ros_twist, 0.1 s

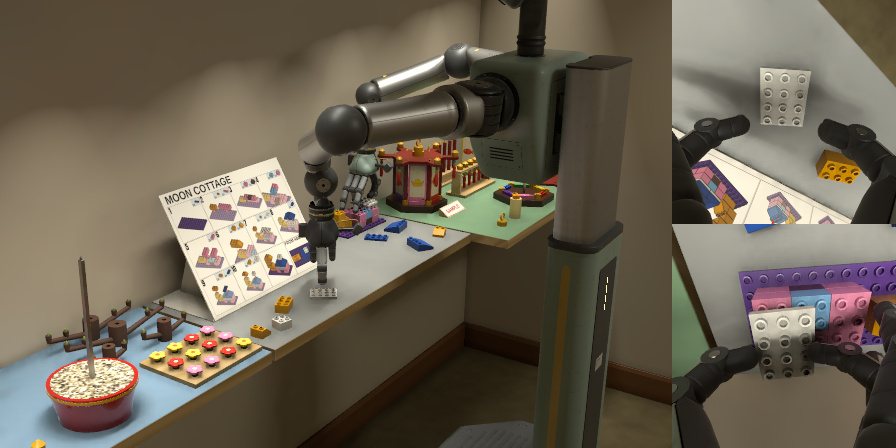R 597 -146 844, 0 2 -100, 2 100 2, 36, tips 0 -29 129, 23 77 145, 0 25 130, -23 78 145. L 376 372 828, -1 -1 -100, -58 82 -1, 53, tips 0 36 133, 23 -101 131, 0 -34 134, -23 -98 133. Base. Camera -742 1928 1603, 54 -78 -32, -82 -57 0

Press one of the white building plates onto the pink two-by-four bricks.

right_twist: {linear: {x: -0.010, y: -0.002, z: -0.028}, angular: {x: 0.11, y: 0.05, z: -0.07}}
right_gripper: {position: 0.021}
right_thumb: {thumb_x: 0.000, thumb_y: 0.000, thumb_z: 0.000}
right_index: {index_x: 0.000, index_y: 0.000, index_z: 0.000}
right_middle: {middle_x: 0.000, middle_y: 0.000, middle_z: 0.000}
right_ring: {ring_x: 0.000, ring_y: 0.000, ring_z: 0.000}
left_twist: {linear: {x: -0.002, y: -0.010, z: -0.089}, angular: {x: 0.01, y: -0.02, z: 0.03}}
left_gripper: {position: 0.053}
left_thumb: {thumb_x: 0.000, thumb_y: 0.000, thumb_z: 0.000}
left_index: {index_x: 0.000, index_y: 0.000, index_z: 0.000}
left_middle: {middle_x: 0.000, middle_y: 0.000, middle_z: 0.000}
left_ring: {ring_x: 0.000, ring_y: 0.000, ring_z: 0.000}
cmd_vel: {linear: {x: 0.000, y: 0.000}, angular: {z: 0.00}}
